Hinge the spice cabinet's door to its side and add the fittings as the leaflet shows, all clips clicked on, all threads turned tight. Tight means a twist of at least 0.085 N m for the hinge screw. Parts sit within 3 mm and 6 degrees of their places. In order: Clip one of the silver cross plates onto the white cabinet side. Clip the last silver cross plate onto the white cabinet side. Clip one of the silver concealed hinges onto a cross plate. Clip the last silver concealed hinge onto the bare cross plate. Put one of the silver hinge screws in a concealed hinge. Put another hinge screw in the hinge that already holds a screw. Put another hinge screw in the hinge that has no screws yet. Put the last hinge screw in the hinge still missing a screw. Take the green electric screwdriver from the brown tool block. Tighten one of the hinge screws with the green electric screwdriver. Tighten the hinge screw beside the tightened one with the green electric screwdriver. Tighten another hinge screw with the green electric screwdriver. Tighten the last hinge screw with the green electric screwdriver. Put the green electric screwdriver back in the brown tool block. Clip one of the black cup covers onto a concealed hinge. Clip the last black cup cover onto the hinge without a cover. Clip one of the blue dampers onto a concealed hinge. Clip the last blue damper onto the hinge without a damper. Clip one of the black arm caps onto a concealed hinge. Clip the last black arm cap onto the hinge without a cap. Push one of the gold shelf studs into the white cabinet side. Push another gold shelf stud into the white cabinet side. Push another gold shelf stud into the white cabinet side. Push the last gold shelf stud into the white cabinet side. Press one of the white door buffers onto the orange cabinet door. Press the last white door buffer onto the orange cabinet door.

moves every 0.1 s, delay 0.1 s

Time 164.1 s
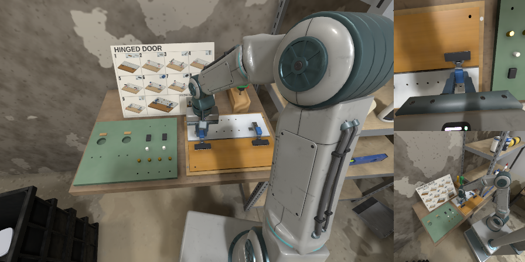C550 R502638361499600500400499492019e538526300

hold
R500503500
R500506500
R500508500
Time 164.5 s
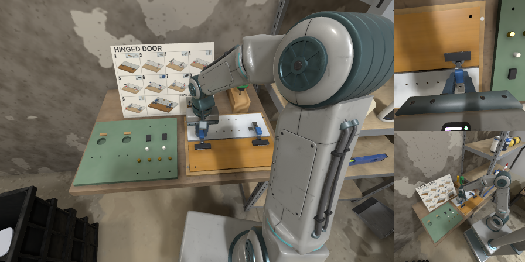C550 R502638361499600500400499491019e538526300

R500511500
R500511500
hold
R500507500
R500503500
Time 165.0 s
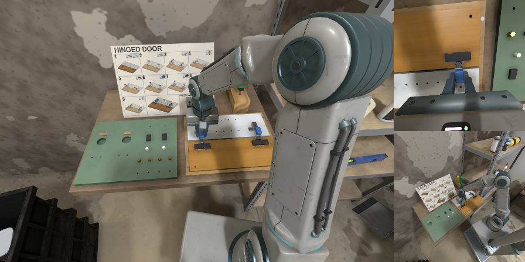C550 R502638361499600500400499491019e537526301

R500500500
R500497500
R500496500
hold
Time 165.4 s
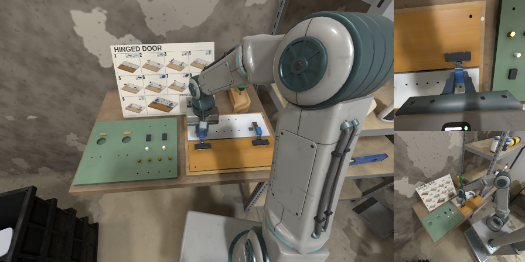C550 R502638360499600500400499491019e538526300

hold
R500498500500500500500
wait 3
R500500500
R500502500500500500512
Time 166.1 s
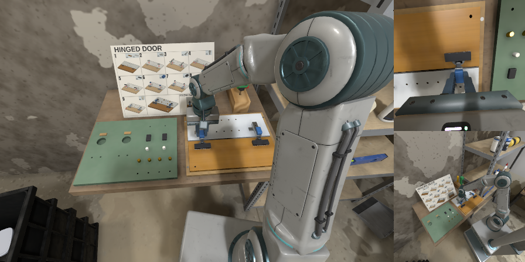C550 R502638360499600500400499491019e538526299

hold
hold
hold
R501492500
R498484500500500500505
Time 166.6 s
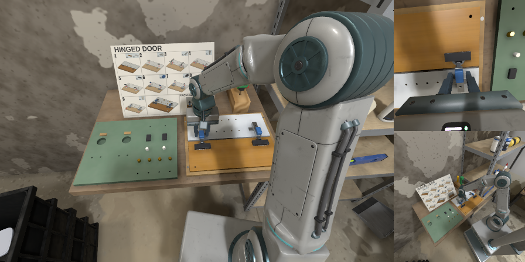C550 R502638361499600500400499491031e538526300

R483481501
R465485502
R451491503
R445497503
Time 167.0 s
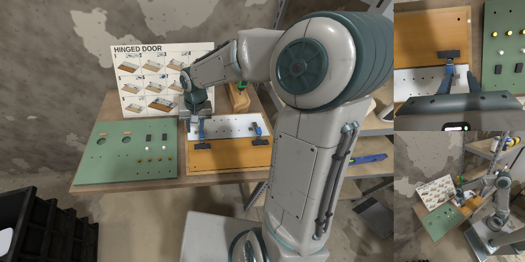C550 R493631361499600500400499491036e536525298

R443502503500501500500
R445508503
R455515502
R467521502
